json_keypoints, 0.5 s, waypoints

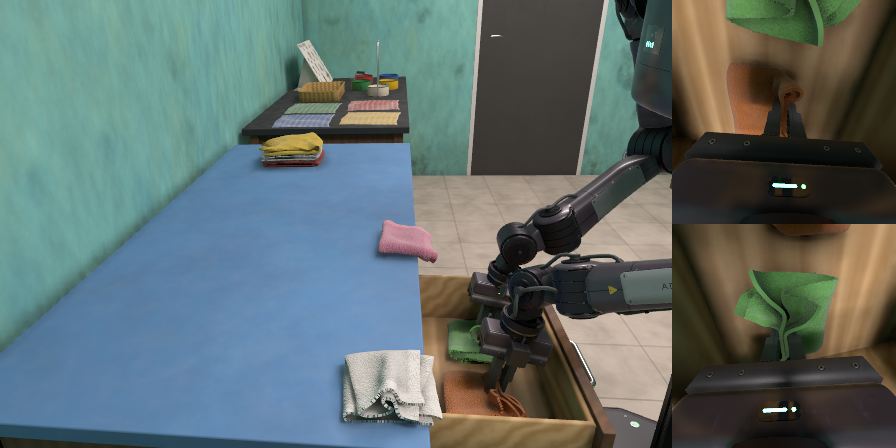R 351 -38 645, 21 0 -98, 98 -1 21, 11. L 353 122 645, 21 0 -98, -98 1 -21, 9. Base. Camera 534 850 1285, 12 -91 -41, -99 -11 -4
{"right": {"points": [325.3, -38.2, 762.4, 335.5, -38.2, 641.8, 365.6, -38.4, 648.3]}, "left": {"points": [328.2, 121.6, 762.2, 339.4, 121.8, 641.8, 367.5, 121.6, 647.9]}, "base": [0.0, 0.0, 0.000]}

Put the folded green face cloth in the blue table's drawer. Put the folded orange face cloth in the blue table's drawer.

{"right": {"points": [333.0, -33.9, 757.2, 351.5, -34.2, 637.9, 376.5, -34.4, 644.6]}, "left": {"points": [335.7, 126.2, 757.1, 354.6, 125.6, 638.0, 377.9, 125.3, 644.1]}, "base": [0.3, -0.1, 0.000]}
